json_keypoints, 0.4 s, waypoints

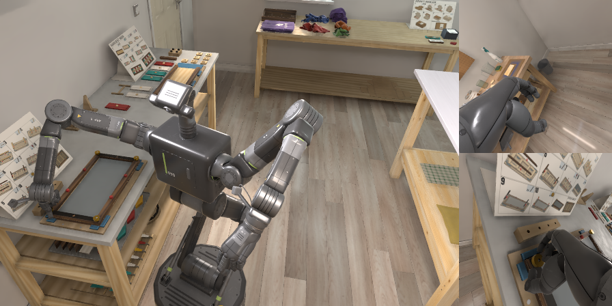R 389 -453 41, 1 2 -100, -49 -87 -2, 23, tips 16 20 106, 17 73 107, 6 43 73, -10 40 64, -22 40 57. L 332 394 271, 0 0 -100, -95 30 0, 46, tips 15 -16 124, 24 -77 125, 6 -77 125, -10 -40 66, -22 -39 60. Base. Camera 832 674 1119, -68 -40 -62, -52 85 1
{"right": {"points": [387.3, -455.4, 161.2, 399.7, -434.7, 41.7, 378.4, -472.1, 40.7], "thumb": [16.4, 20.3, 106.2], "index": [16.6, 73.3, 107.5], "middle": [6.3, 43.5, 73.5], "ring": [-9.6, 39.5, 64.2], "little": [-21.8, 39.7, 56.9]}, "left": {"points": [332.0, 394.5, 390.9, 300.4, 403.8, 270.9, 363.3, 384.1, 270.9], "thumb": [14.8, -16.1, 124.2], "index": [23.7, -76.9, 125.2], "middle": [5.7, -77.0, 124.8], "ring": [-10.3, -39.9, 65.7], "little": [-21.6, -38.9, 59.8]}, "base": [0.0, 0.0, 0.000]}

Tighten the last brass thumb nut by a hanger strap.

{"right": {"points": [386.1, -454.9, 183.3, 398.4, -434.2, 63.8, 377.2, -471.6, 62.9], "thumb": [16.3, 20.4, 106.1], "index": [16.6, 73.4, 107.4], "middle": [6.3, 43.6, 73.7], "ring": [-9.6, 40.0, 66.4], "little": [-20.9, 38.7, 59.3]}, "left": {"points": [332.0, 394.4, 391.0, 300.4, 403.8, 271.0, 363.3, 384.1, 270.9], "thumb": [14.9, -16.4, 124.2], "index": [23.7, -76.2, 125.1], "middle": [5.8, -76.9, 124.9], "ring": [-10.4, -40.1, 65.8], "little": [-21.3, -39.1, 59.1]}, "base": [-0.2, 0.1, 0.000]}
